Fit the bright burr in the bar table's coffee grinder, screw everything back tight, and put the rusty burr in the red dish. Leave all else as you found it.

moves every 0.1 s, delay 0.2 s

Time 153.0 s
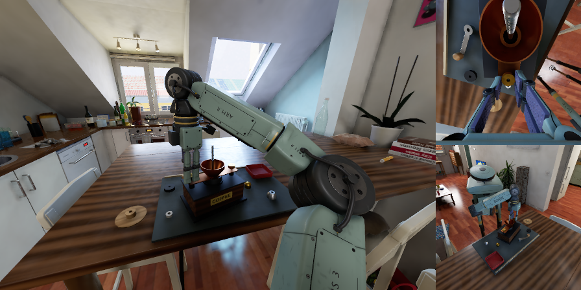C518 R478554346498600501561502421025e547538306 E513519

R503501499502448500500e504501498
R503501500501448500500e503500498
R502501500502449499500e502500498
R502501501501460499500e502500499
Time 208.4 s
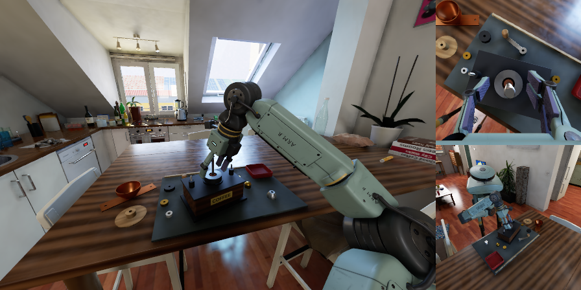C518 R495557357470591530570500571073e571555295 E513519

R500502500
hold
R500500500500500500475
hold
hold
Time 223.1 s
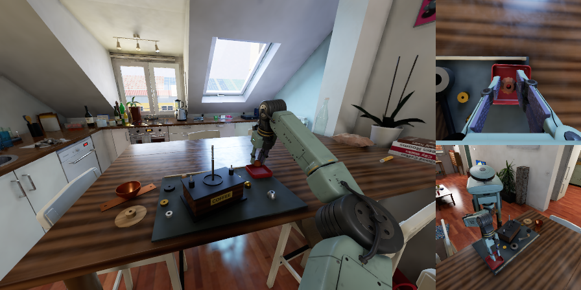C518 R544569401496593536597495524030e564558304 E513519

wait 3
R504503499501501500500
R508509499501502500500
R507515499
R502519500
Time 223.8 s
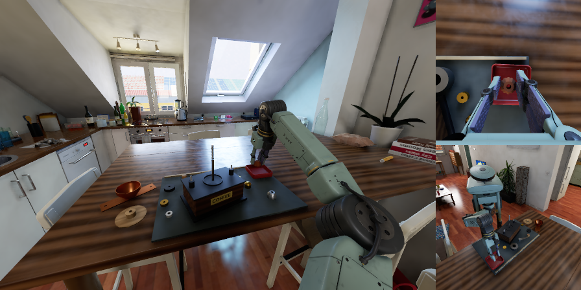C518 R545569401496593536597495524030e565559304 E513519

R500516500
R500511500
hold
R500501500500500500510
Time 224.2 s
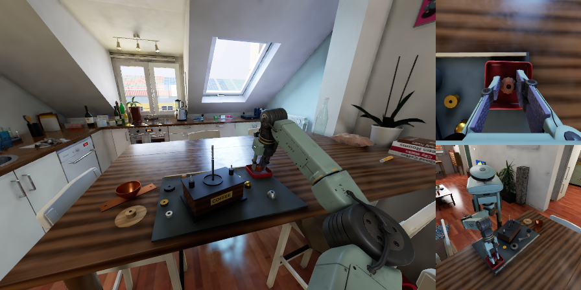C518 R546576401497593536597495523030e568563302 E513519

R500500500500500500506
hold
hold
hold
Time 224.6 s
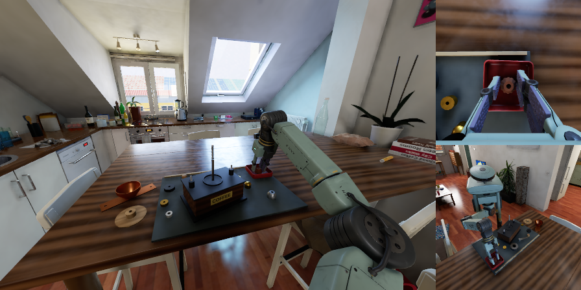C518 R546578401497593536597495523035e569564302 E513519

hold
R500493500
R500486500
R500476499
R500471496500499500500
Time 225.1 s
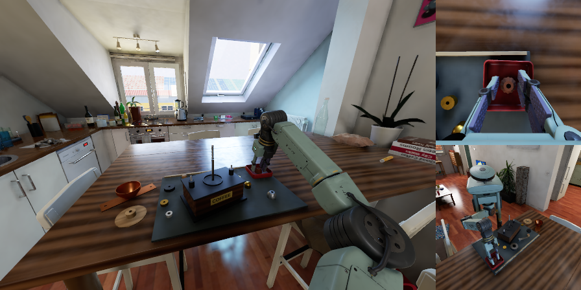C518 R546577401496593536597495523036e568563302 E513519

R499474487499495500500
R499482476499491500510
R501490463498486501500
R501499453497482501500e525504471
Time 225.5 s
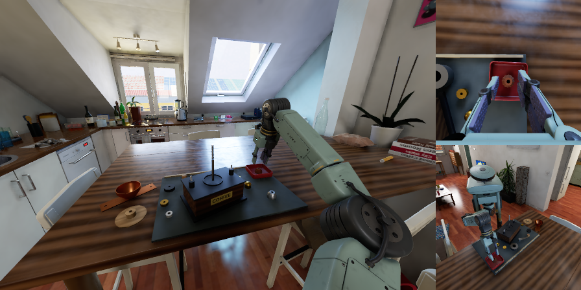C518 R546566399495593536597495526036e566557302 E513519

R500506448496480500500e527501462
R499511447496479500500e526502459
R499513450496480501500e522502462
R500513456496483501500e517502467
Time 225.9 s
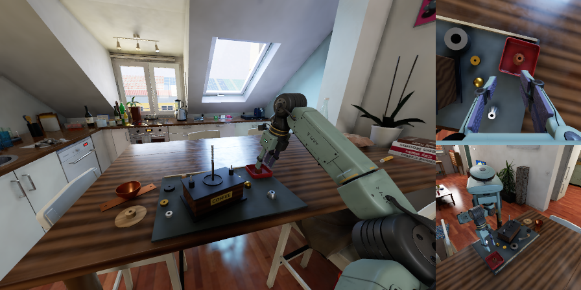C518 R546564380487594531588496548046e575558290 E513519

R500511467496487500500e511502476
R499508480497492500500e506500483
R499505491498496501500e502497491
Re501499496
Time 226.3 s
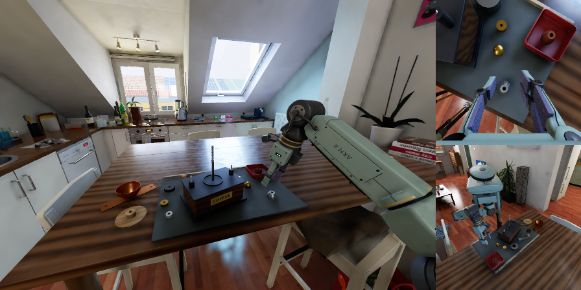C518 R546569362481595523573498568046e583559276 E513519

hold
hold
hold
hold
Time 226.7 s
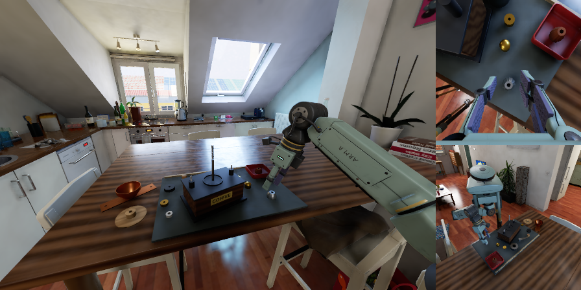C518 R546570360479596521571500570046e583558273 E513519

hold
R503505498
R504511496
R503517497
R501519499500499499500
R500516500
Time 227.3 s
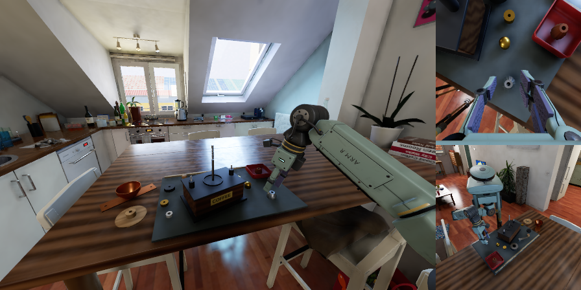C518 R547573359479596521571500570046e584559272 E513519

R500510500500500500500
R500505500
hold
hold
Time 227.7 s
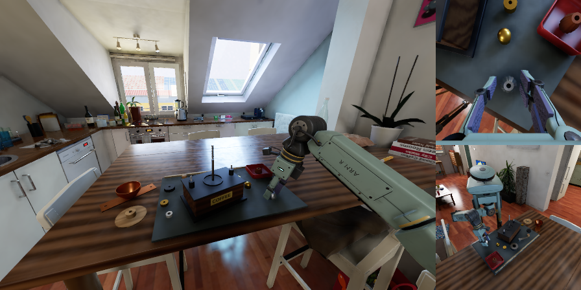C518 R547579359480596521571500571046e586563271 E513519

R500501500500500500475
hold
hold
hold
hold
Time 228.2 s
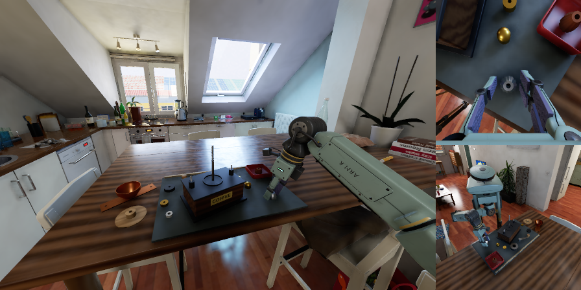C518 R547579359480596521571499571043e586563271 E513519

hold
hold
hold
hold
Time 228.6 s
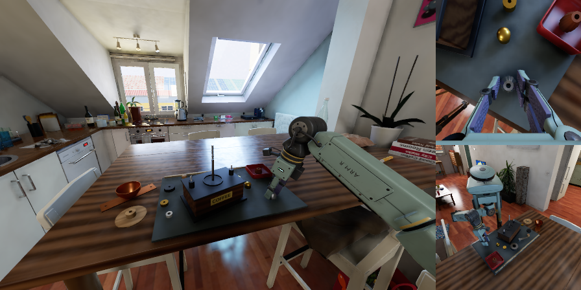C518 R547579359480596521571499571033e586563271 E513519

hold
R500494500
R500485500
R499469500
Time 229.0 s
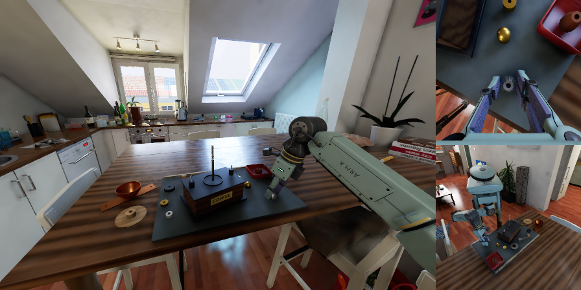C518 R547579359480596521571499571032e586563271 E513519

R499457500
R500448500
R500446500
R499445500
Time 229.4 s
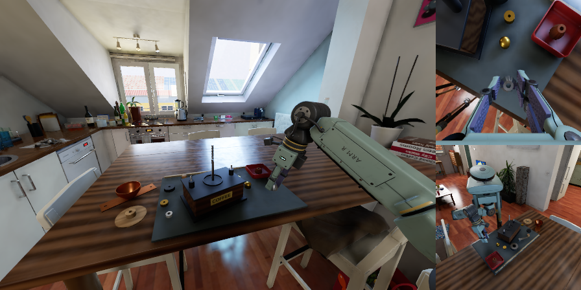C518 R547568359480596521571500571032e583556273 E513519

R499446500
R499450500501500500500
R497456499503500500500
R488464498507501501500
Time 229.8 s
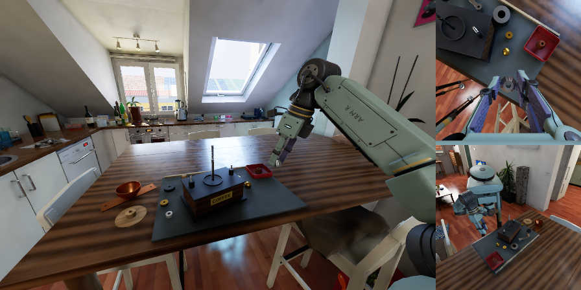C518 R547544359479596521571500571032e574543278 E513519

R476470497509501502500
R463479497507501502500
R453485498504500502500
R448491498503500501500e490496511
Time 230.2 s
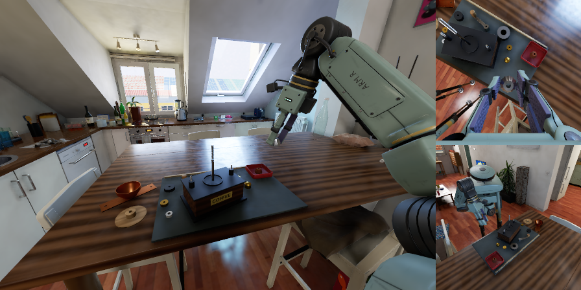C518 R541528358478593529571495570032e568535278 E513519

R445494498502500501500e490500516
R446499498502500502500e490501517
R447502498e489501517
R451506498499499501500e486501520
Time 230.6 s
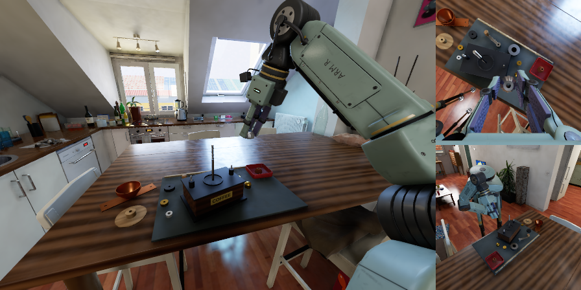C518 R520523357477591534572492569032e564532282 E513519

R456509499496499500500e483501523
R472510500494500499500e486502520
R486509501494500499500
hold
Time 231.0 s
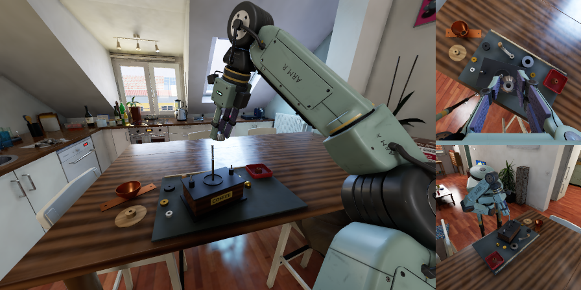C518 R499525356476592532571494570032e558532290 E513519

R499501500
hold
hold
hold
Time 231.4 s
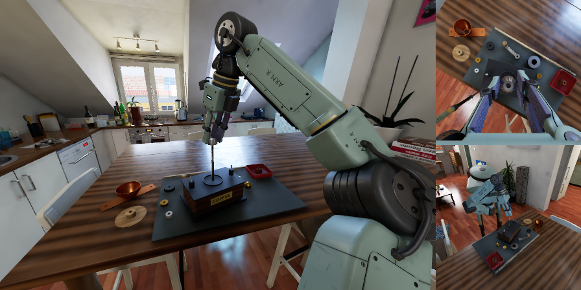C518 R495528356477593527571497570032e555533294 E513519

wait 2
R501501500
R502502501499499500500
R501503501
R500503500
R500503500
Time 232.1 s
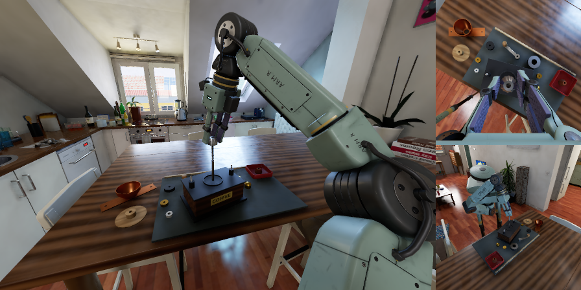C518 R495529357477594527571498570032e556533294 E513519

R500503500
hold
hold
hold
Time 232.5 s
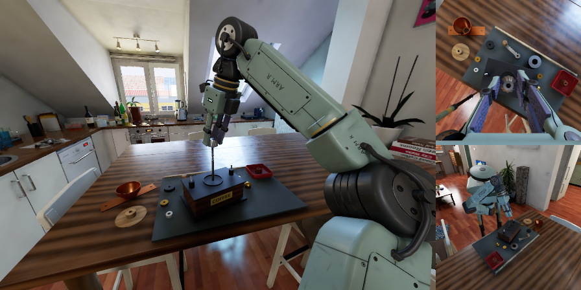C518 R495530357477594526571498571032e556534294 E513519

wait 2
R500507500
R500514500498500499500
R501522500497500499500
R500526501496500499500
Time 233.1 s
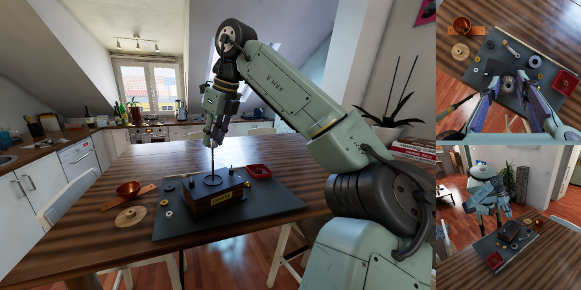C518 R495531357477594526571498571032e557535294 E513519

R500524501497500498500
R499518500497500498500
R500509500
hold
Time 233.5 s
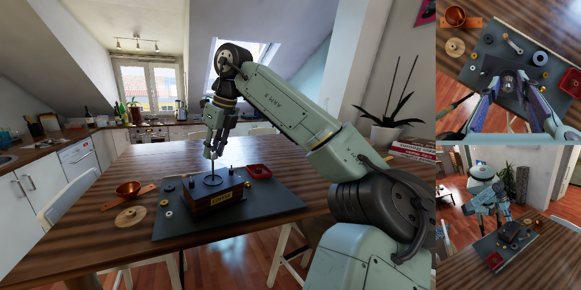C518 R495541357479595522571500571032e560539295 E513519

hold
hold
hold
R500506500501500501500
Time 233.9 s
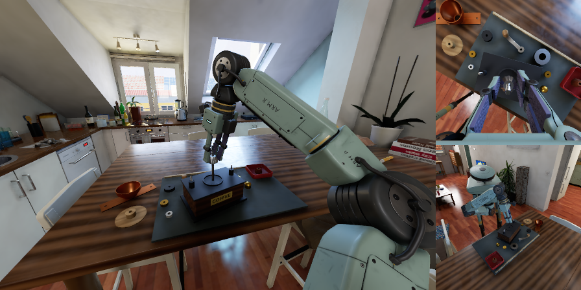C518 R495544357480596520571500571032e560540296 E513519

R500514499
R501523499502500502500
R501528499502500503500
R501528499502500503500
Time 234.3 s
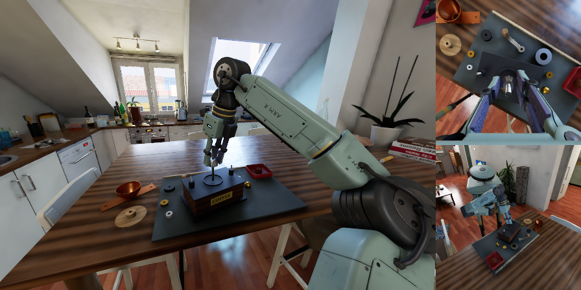C518 R495548357479595522571500571032e562542295 E513519

R501524499502500502500
R501517500
R501510500
R501504499500500500500
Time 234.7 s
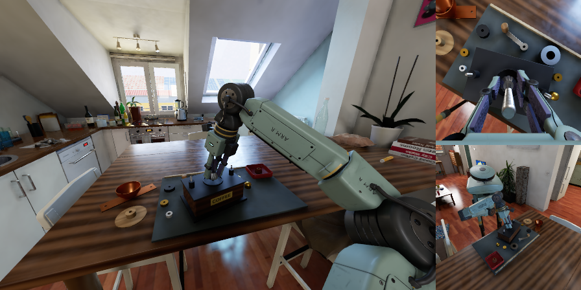C518 R495559357475593525571500571032e569550293 E513519

R501504500
hold
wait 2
R501504500499500501510
R501504500499500501504
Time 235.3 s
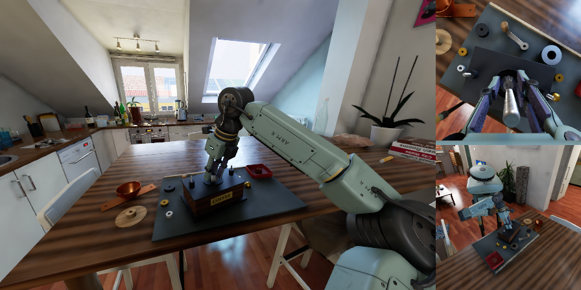C518 R495560357475593526571499571032e570551293 E513519

R501500500
R502494501499500500500
R502480501
R500463500
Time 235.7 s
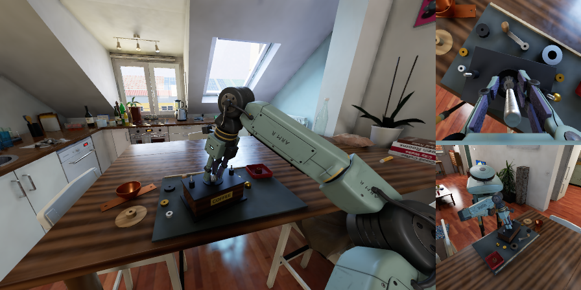C518 R495560357475593525571500571036e570551293 E513519

R499452499
R499447500
R500452501500500500537
R500459501
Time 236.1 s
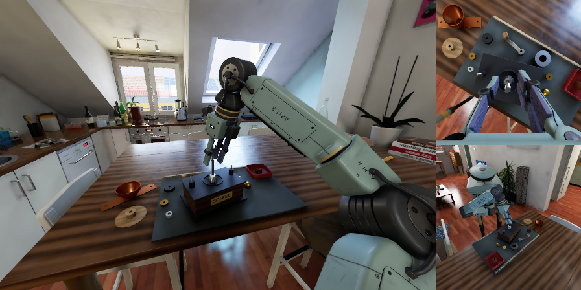C518 R495543357474593525571501571036e565543293 E513519

R501471508501503500500e481485504
R504479520502509500500e481492510
R508490534502514501500e482498515
R511499545502518502500e483501517
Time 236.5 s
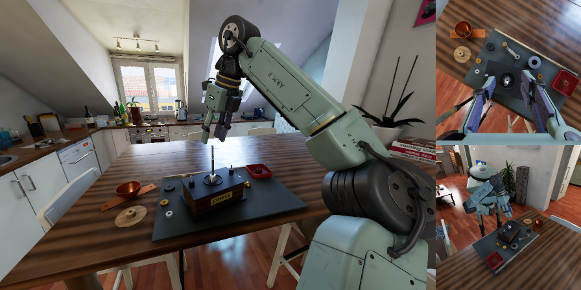C518 R496527359475593526573500568054e555533295 E513519

R513508552503521501500e484503516
R513514553503522501500e487504514
R511520548503520501500e492506512
R509525539503516500500e498510510
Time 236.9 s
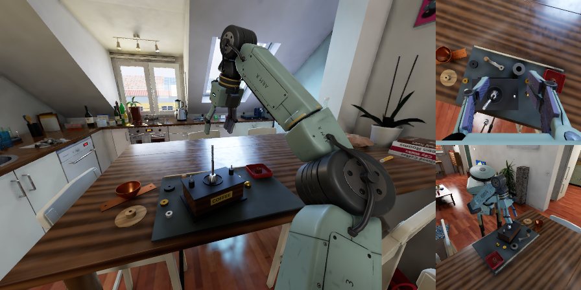C518 R500527378481592534588500547074e548533301 E513519

R507531526503511500500
R503535512502506500500
R502543504
R501549500
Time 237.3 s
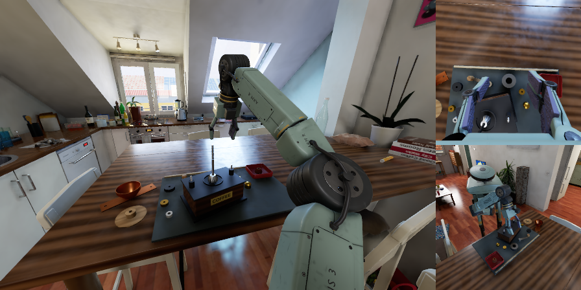C518 R504539392488591540596500528073e546537306 E513519

R500552500
R500551500
R500543500
R500529499
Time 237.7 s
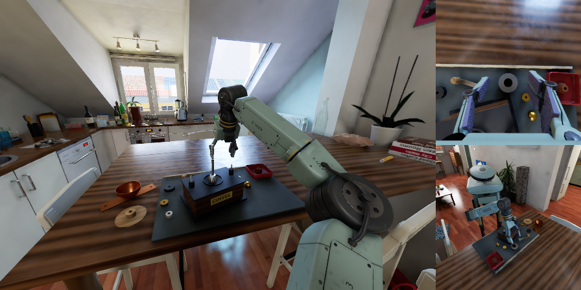C518 R504559393489591541596500527074e557547305 E513519

R500516499
hold
hold
hold
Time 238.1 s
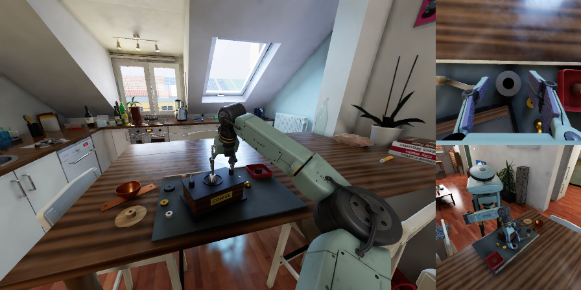C518 R504570392489591541596500527074e562554304 E513519

hold
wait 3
R500505500
R500510500
R500513500
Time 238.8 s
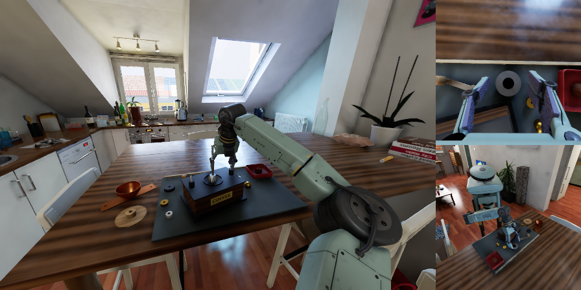C518 R504570392489591541596500527074e562554304 E513519

R500513500
R500511500
R500508500
R500505500
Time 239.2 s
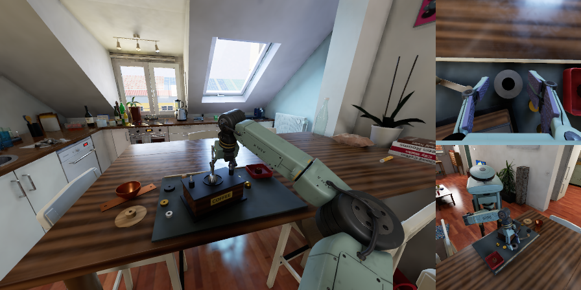C518 R504575393489591541596500527074e563556304 E513519

hold
R500500500
R500499500500500500475
hold
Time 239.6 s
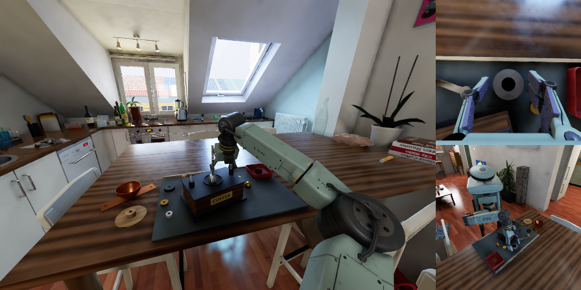C518 R504577393489591541596500527074e564557304 E513519

hold
hold
hold
hold
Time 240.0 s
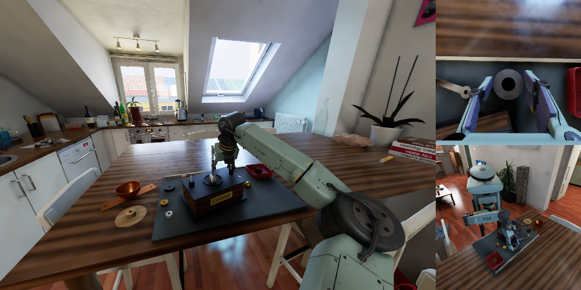C518 R504577393489591541596500527057e564557304 E513519

hold
hold
hold
hold
